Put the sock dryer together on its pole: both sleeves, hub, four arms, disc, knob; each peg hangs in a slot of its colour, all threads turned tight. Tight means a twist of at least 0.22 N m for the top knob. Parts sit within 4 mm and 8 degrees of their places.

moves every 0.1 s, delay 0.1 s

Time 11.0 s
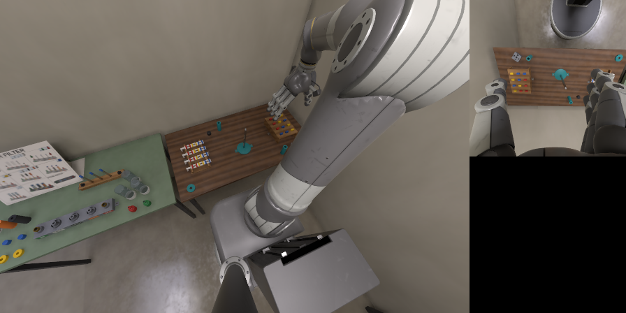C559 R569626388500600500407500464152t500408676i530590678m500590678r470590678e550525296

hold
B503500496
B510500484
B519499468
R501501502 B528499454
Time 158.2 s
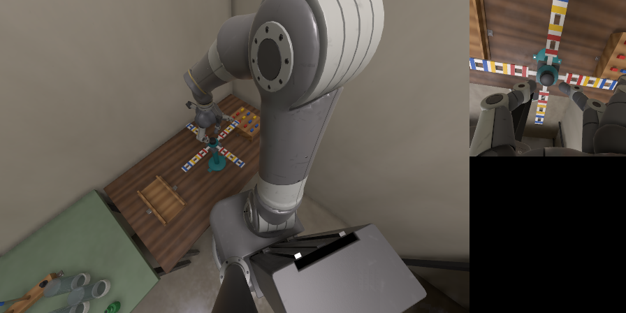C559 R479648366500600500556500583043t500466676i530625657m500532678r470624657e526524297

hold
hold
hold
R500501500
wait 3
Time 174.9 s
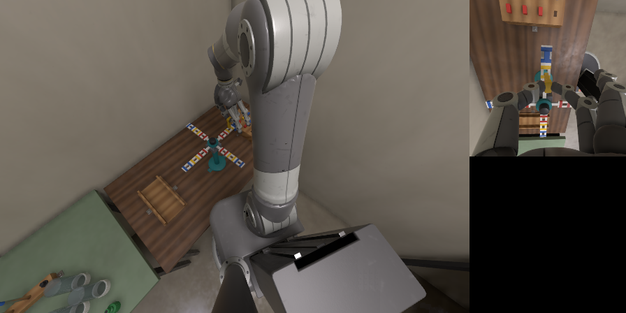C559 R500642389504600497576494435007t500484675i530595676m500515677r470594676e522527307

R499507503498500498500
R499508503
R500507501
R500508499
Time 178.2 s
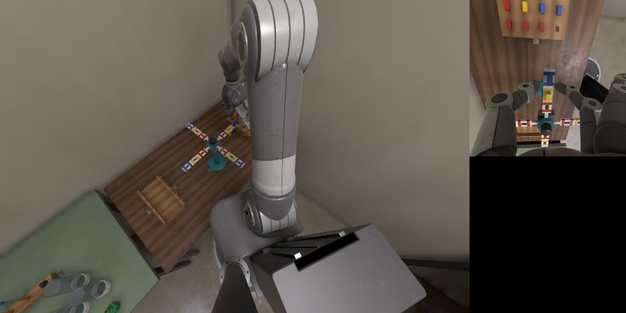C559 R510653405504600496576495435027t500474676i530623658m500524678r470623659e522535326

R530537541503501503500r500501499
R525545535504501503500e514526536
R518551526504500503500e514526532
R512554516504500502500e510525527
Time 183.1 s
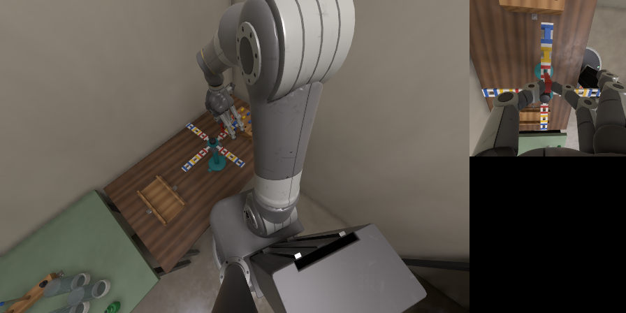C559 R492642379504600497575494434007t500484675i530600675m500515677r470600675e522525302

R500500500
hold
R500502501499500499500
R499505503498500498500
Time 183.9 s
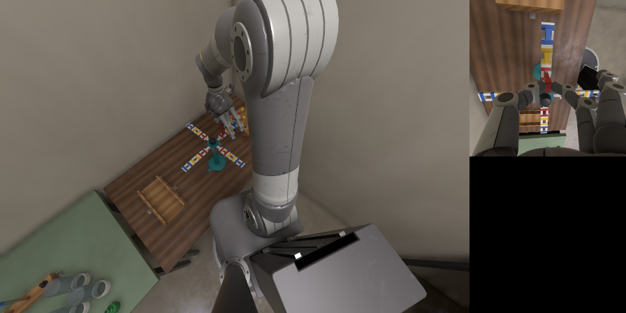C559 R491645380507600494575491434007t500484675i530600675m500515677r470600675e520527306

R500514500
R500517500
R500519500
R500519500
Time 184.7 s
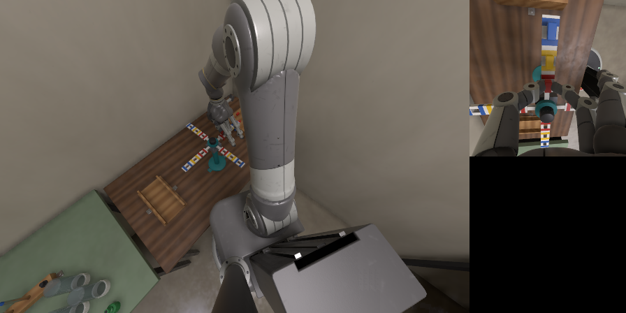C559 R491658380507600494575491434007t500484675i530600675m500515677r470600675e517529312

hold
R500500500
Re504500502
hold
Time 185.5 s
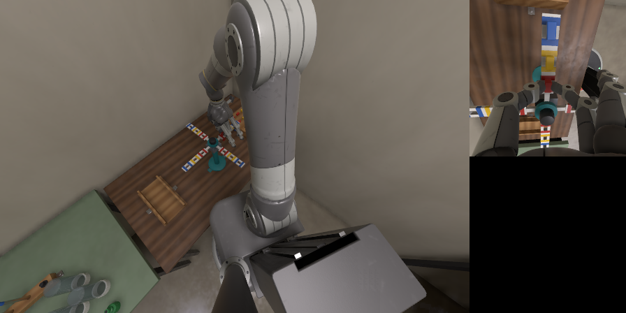C559 R491659380507600494575491434007t500484675i530600675m500515677r470600675e518529313

Rt500499500m500499500
Rt500498500m500501500
Rt500497500m500502500
Rt500497500m500503500
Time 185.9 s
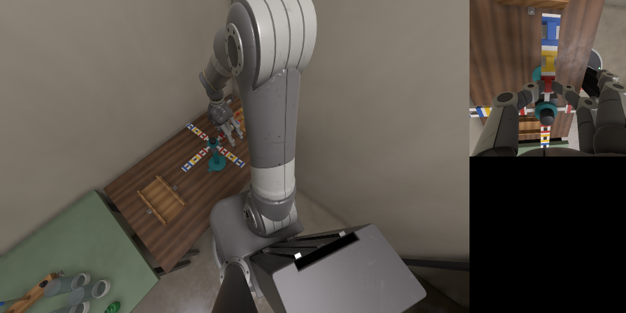C559 R491659380507600494575491434011t500482676i530600675m500517678r470600675e518529313

Rt500492500i500507496m500507500r500507496
Ri500514491m500507500r500514491
Ri500514491m500504500r500518487
Ri500513491r500517488
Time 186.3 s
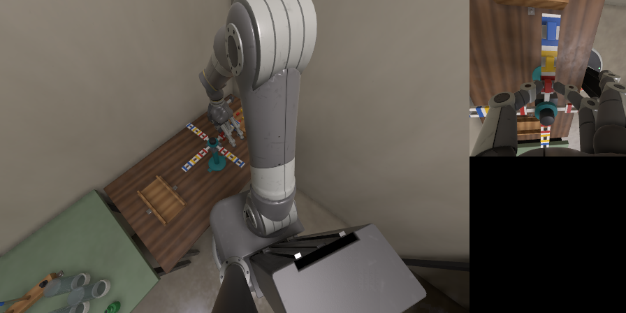C559 R491659380507600494575491434024t500476676i530608670m500523677r470608670e518529313

Ri500513490r500512491
R500494500i500510492r500507494
R500482500i500507494r500503497
R507474505
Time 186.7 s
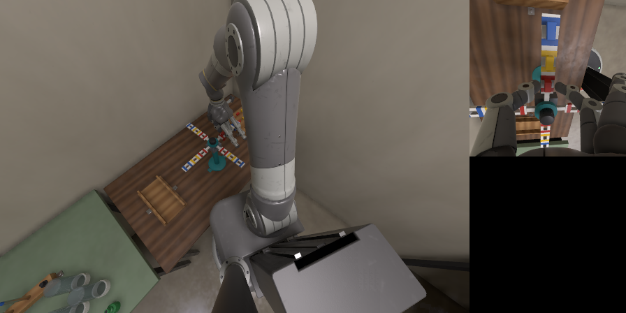C559 R492657380507600494575491434026t500474676i530622659m500524677r470622659e519529310

R518474515500500501500r500505496
R531482528r500505496
R541494537501500501500
R546503541501500502500
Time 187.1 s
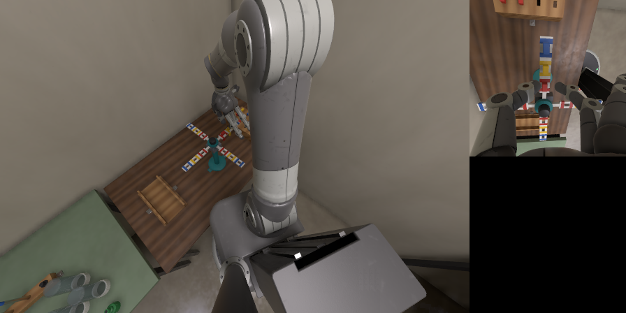C559 R501647389505600495575493434026t500474676i530624658m500524677r470623658e522529312

R548507541502500502500
R548510541502500502500
R547511541503500502500
R546516540503500502500
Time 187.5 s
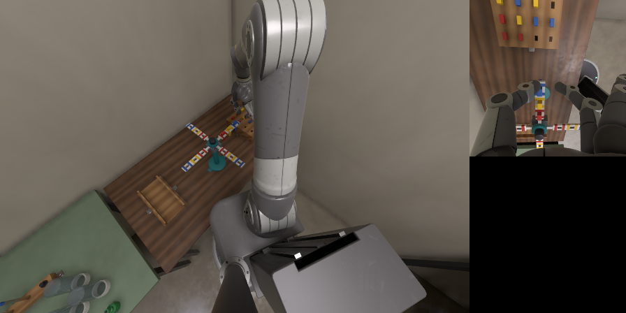C559 R522651407502600497575496434026t500474676i530624658m500524677r470625657e527535325

R544524538503500502500
R537536532503501502500e518524534
R528548524e518525532
R517555515503500501500e513525529
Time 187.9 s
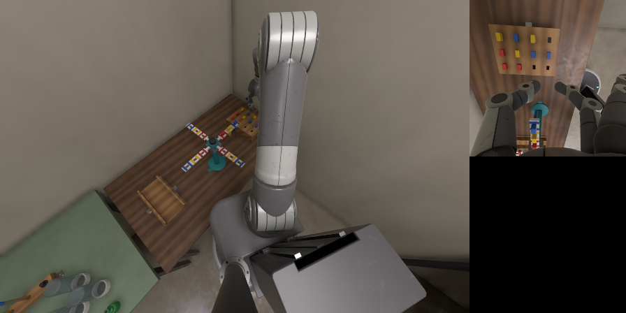C559 R540664423499600499575500434026t500474676i530624658m500524677r470625657e534546341

R507556507503500502500
R500551501
R498545499502500501500
R498535499
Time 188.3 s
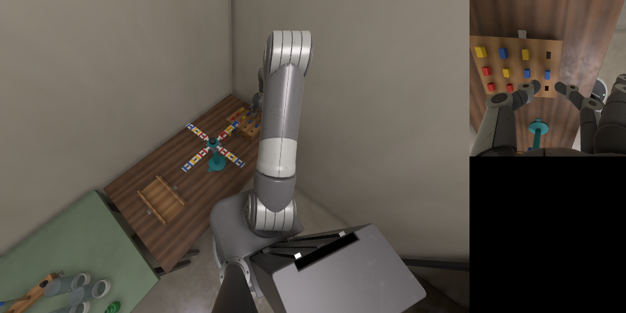C559 R544687426497600501575503434026t500474676i530624658m500524677r470625657e537556350

R499526499
R499516500
hold
Rm500501501
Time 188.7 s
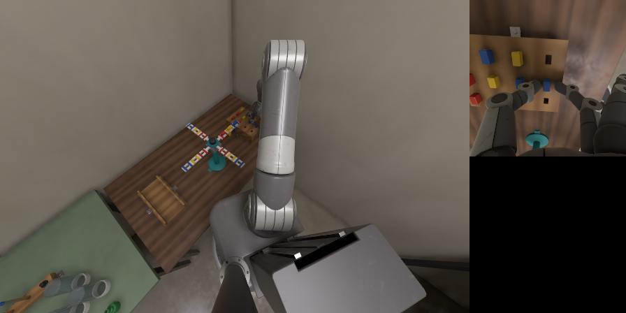C559 R543697426497600502575504434026t500474676i530624658m500523677r470625657e537559354

hold
Rm500501502
Rt500504500m500498501
Rm500497501
Rt500504500m500496500
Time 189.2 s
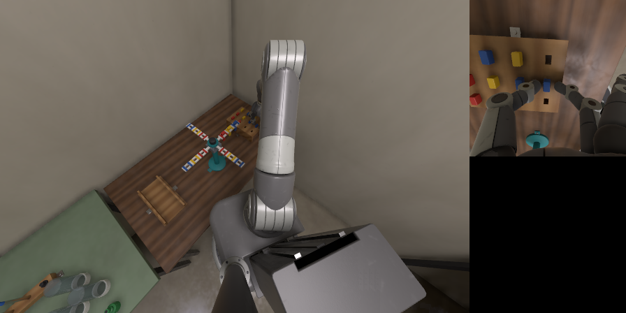C559 R544697426497600502575504434023t500476676i530624658m500522678r470625657e537559354

Rt500504500
Rt500504500m500496500
Rt500504500
Rt500504500m500496500
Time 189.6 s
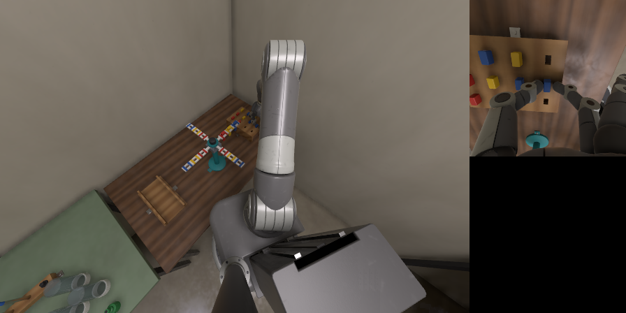C559 R544697426497600502575504434015t500480676i530624658m500519677r470625657e537559353

Rt500504500
Rt500504500m500497501
Rt500499500m500500501
Rt500507497i500499501m500489496r500498502
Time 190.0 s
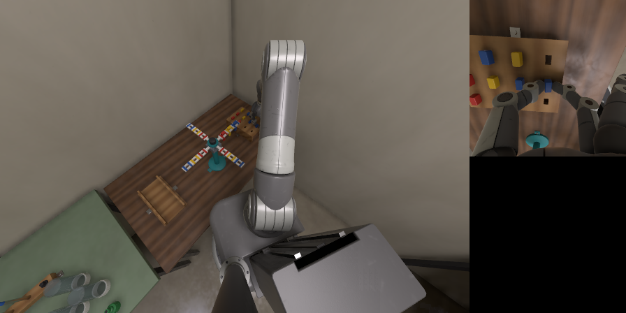C559 R544697426497600502575504434012t500483676i530624658m500518678r470625657e537559353

Rt500515493i500495504m500477489r500494505
Rt500522489i500491507m500468483r500493506
Rt500521490i500492507m500470485r500492506
R499494499500500499500i500492506r500492506
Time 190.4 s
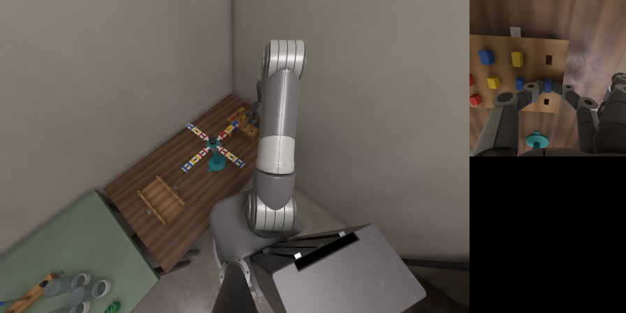C559 R543697426497600502575504434007t500484675i530617664m500515676r470618663e537559353

R499483500499500498500i500492506r500492506
R499469501497500497500i500492505r500492505
R499458501496500496500i500492505r500492505
R490453498497496496500i500493504r500492505e490481483
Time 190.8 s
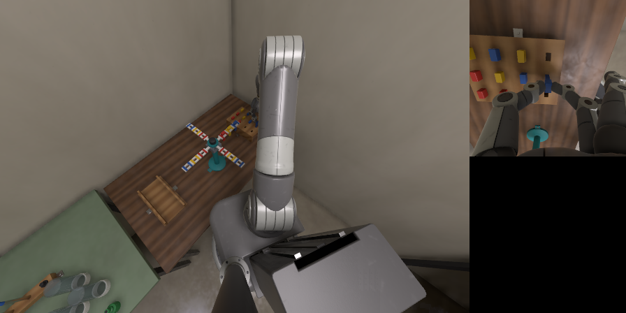C559 R543685426501600499575499434007t500484675i530607670m500515676r470608669e533554349

R474454492497488497500i500493504r500492505
R461459487498481498500i500494503r500492505
R451467484499478499500i500495503r500494503
R447473482499476499500i500495502r500497501
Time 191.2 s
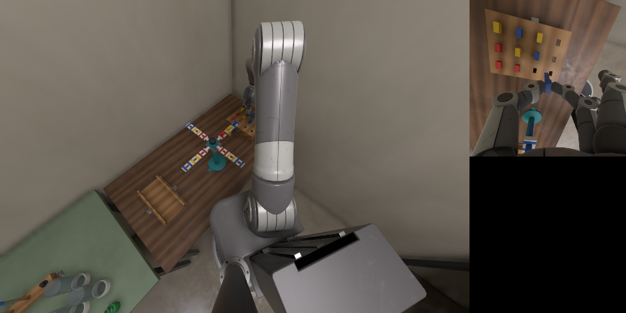C559 R528667421505600498589495455007t500484675i530600674m500515676r470599675e527544339

R446475481499475500500
R446476482499474500500r500498501
R446477482499473500500i500497501r500496501
R446477482499472500500
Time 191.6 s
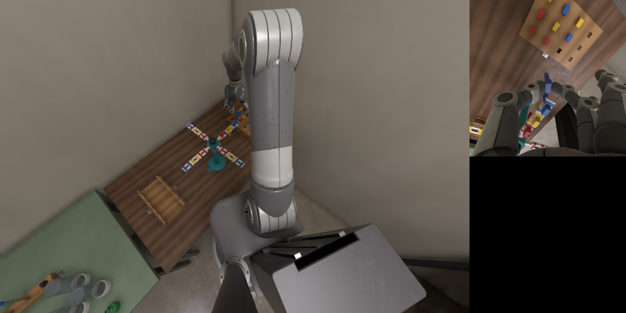C559 R504656413506600500600494494007t500484675i530596676m500515676r470597676e521538330

R446477481499472500500e493492486
R446477481499473500500
R447477482499473500500
R446477482499473500500
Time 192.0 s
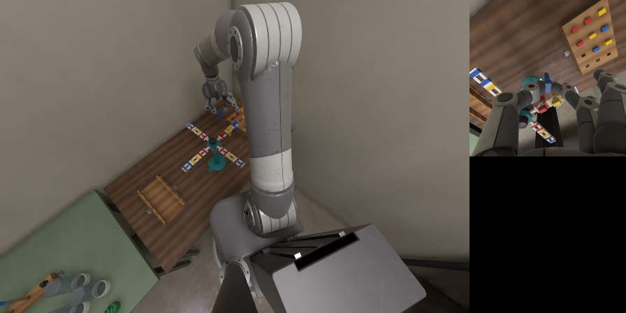C559 R480646404506600502593494536007t500484675i530595676m500515676r470594676e517535324

R446477482500475501500
R448479482500477501500
R451483483499480500500
R457492486499483500500
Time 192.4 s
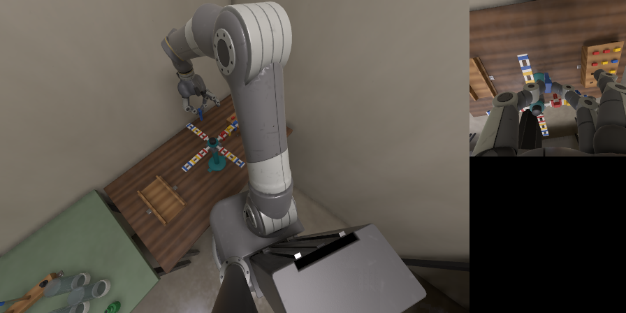C559 R457637397505600504575494566007t500484675i530594676m500515676r470594676e511535321

R466503489500487500500
R479511493500492500500
R491516497
R498514500
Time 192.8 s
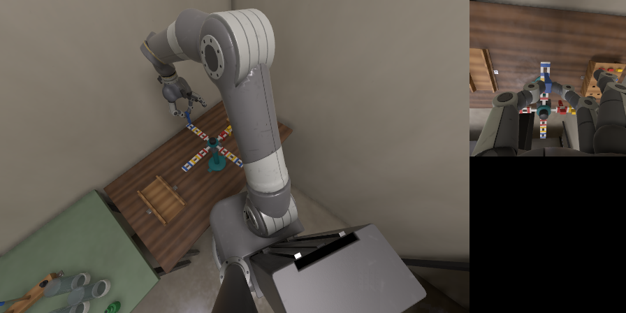C559 R447641393505600504565494576007t500484675i530594676m500515676r470594676e507537323

R501507500500500501500
hold
hold
hold
